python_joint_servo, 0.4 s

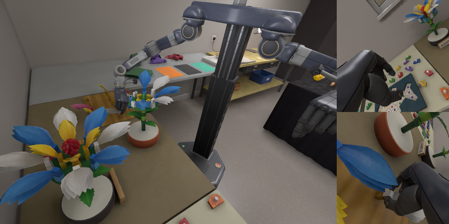R joints 82 59 -101 67 106 -51 -102, 472 -402 47, 28 -12 -95, 39 92 0, 7, tips 15 31 124, 15 63 125, 6 43 74, -10 40 66, -22 40 59. L joints 87 82 -77 92 107 -51 -28, 523 378 366, 31 -15 -94, -84 41 -35, 19, tips 15 -23 125, 15 -71 126, 7 -44 75, -10 -40 66, -21 -39 59. Torso joints 680. Base. Camera 1002 255 625, -70 -43 -57, -57 82 9
right.servo_j([1.432, 1.036, -1.757, 1.174, 1.852, -0.882, -1.784])
right.gripper.move(0.007)
right.move_thumb(0.015, 0.031, 0.124)
right.move_index(0.015, 0.063, 0.125)
right.move_middle(0.006, 0.043, 0.074)
right.move_ring(-0.010, 0.040, 0.066)
right.move_little(-0.022, 0.040, 0.059)
left.servo_j([1.514, 1.434, -1.337, 1.609, 1.862, -0.888, -0.493])
left.gripper.move(0.019)
left.move_thumb(0.015, -0.023, 0.125)
left.move_index(0.015, -0.071, 0.126)
left.move_middle(0.007, -0.044, 0.075)
left.move_ring(-0.010, -0.040, 0.066)
left.move_little(-0.021, -0.039, 0.059)
torso.move(0.680)
base.move(0.000, 0.000, 0.000)

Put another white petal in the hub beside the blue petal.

right.servo_j([1.425, 1.040, -1.776, 1.164, 1.874, -0.864, -1.796])
right.gripper.move(0.001)
right.move_thumb(0.015, 0.035, 0.124)
right.move_index(0.016, 0.058, 0.125)
right.move_ring(-0.010, 0.041, 0.066)
right.move_little(-0.021, 0.039, 0.059)
left.move_index(0.015, -0.070, 0.126)
